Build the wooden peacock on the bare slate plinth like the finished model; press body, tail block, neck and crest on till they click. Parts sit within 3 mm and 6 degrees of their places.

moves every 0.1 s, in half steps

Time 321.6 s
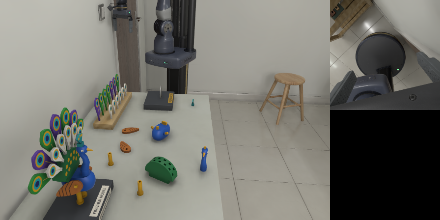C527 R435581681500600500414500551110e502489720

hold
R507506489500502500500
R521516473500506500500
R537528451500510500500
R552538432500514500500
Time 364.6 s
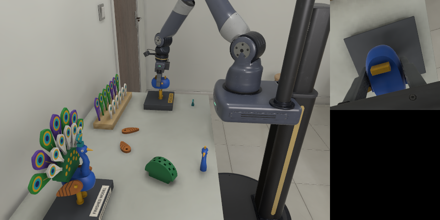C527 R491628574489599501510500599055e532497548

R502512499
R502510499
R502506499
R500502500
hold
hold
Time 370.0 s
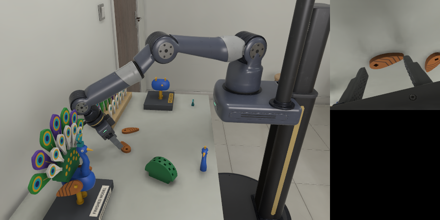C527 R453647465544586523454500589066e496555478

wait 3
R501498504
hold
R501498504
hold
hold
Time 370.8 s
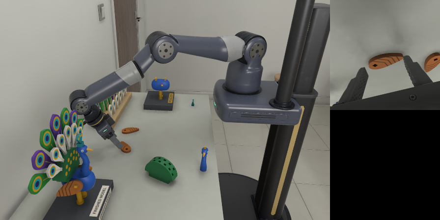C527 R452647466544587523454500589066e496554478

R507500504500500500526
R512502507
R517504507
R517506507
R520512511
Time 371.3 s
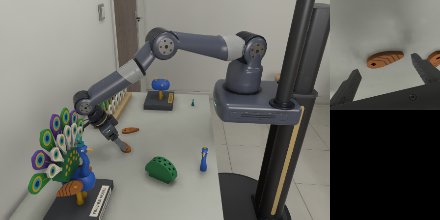C527 R456648467544587523454500589092e496551478

R524522511
R522526512
R517524509
R510516505
R505504503
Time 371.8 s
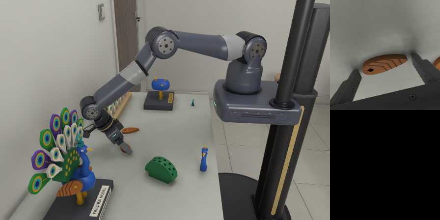C527 R460654469544587523454500589092e496551479

R502498501
hold
R502498501499500498479
hold
hold
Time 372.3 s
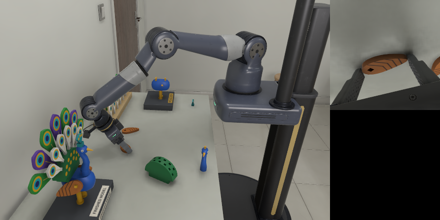C527 R460654469545586523454500589078e496551479

hold
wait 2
R501494502
R501474504498500501490
R503450510496500501500
R509430531490498503500
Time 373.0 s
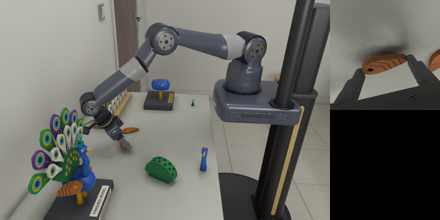C527 R460649470545587522454501589077e497546480

R515422556484496503500
R521420582480492502500
R524426593478492503500
R526432601475492506500
R528440606473490506500
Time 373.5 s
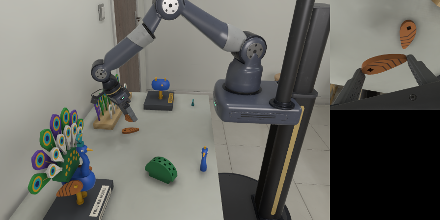C527 R465629491541591507448516584077e503519497

R529446610473488506500
R529452608471488507500
R527456611469488507500
R527462611469488509500
R530466612469488509500
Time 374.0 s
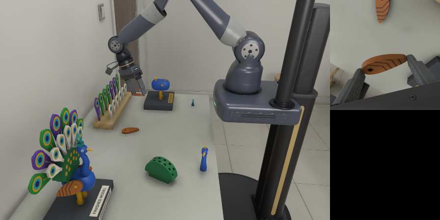C527 R471617521534593485438534570077e512504520

R530470612470488511500
R529474617470488511500
R529478617471488513500
R531484614472488513500
R531488614472490513500
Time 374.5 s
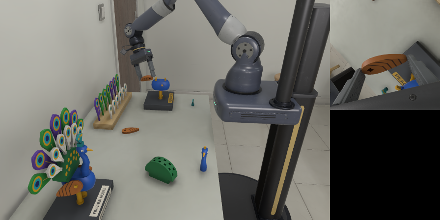C527 R479610552527589462427544552077e520504543

R531496616472490513500
R532502618475490514500
R530512612477492513500
R531522610479492513500
R527536588484494509500
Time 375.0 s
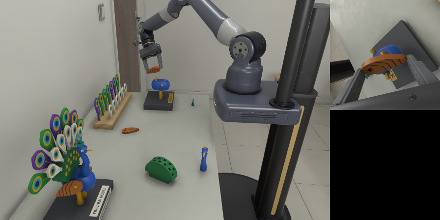C527 R486612583520580444418545535077e525519566

R521544563488496508500
R513548521492496507500
R506546492494498506500
R502526485497498503500
hold
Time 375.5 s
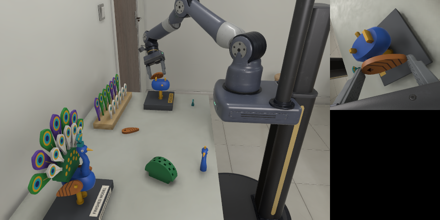C527 R489624590518576438414543528077e526531574

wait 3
R501500498
R501500496
hold
R501498498
hold
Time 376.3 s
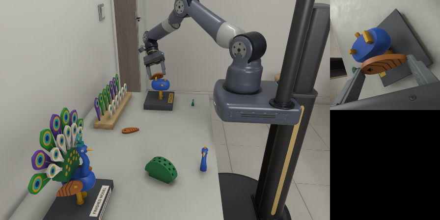C527 R489624589518576438414543528077e525531573

hold
R508504500
R515508500
R516510499
R515510500
R513508500
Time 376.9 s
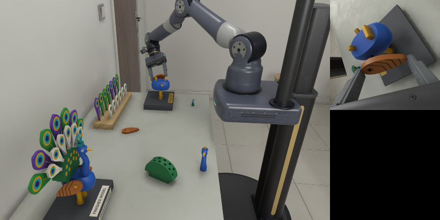C527 R492626589518576438414543528077e526531574

R511506501
R508506500
R506504498
R503502497
R502502493
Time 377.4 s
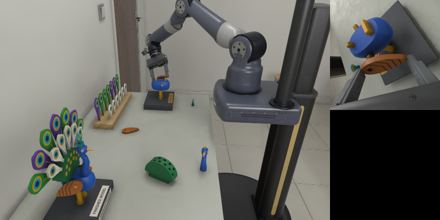C527 R493628589518576438414543528077e527531575

R501502489
R500502487
hold
hold
hold
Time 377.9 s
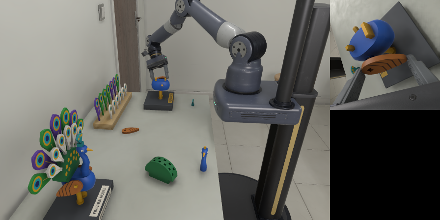C527 R493628588518576438414543528077e527531574

R500502494
R499504490
R500504487
R500502487
R501502489
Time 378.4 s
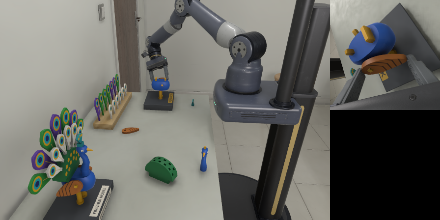C527 R493630585518576438414543528077e526530573

R500502492
hold
hold
R501500496500500500515
hold
hold
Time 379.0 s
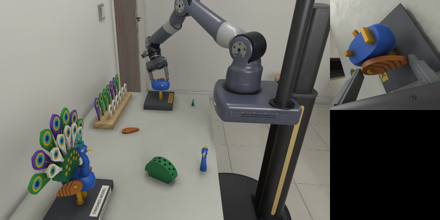C527 R493630584519576438414543528086e526530573

hold
hold
hold
R500488508
R496472520
R491462524
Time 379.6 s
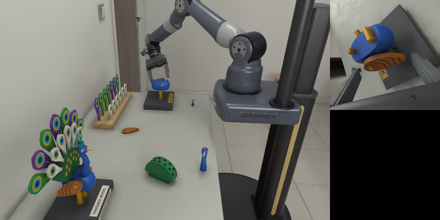C527 R492626587518576438414543528092e526530573

R486462515
R478470488
R466482450
R457494419499498502500
R451500400498494507500
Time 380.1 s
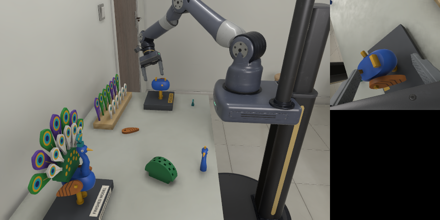C527 R483621576518576438413542527092e523526568

R452508391497488511500
R453512387495480518500
R453516387493474525500
R456516390494470527500
R457520388492468530500
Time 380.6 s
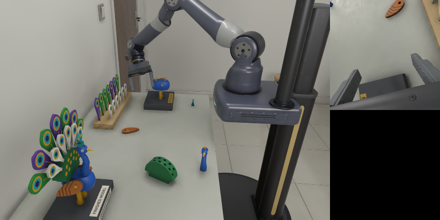C527 R471625546517577438403525504092e514521553

R459524387492468530500
R463528392494470527500
R467532391493472525500
R471538392494478521500
R476544392496486516500
